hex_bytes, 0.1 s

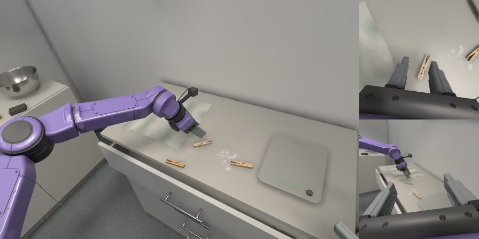R 230 298 118, -36 7 93, 87 -32 37, 94. L 8 521 522, 50 84 23, 41 1 -91, 41. Camera 592, -8 66 74, 99 11 0

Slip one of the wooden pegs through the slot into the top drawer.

8008008008008008000007D880D8407D380484890B
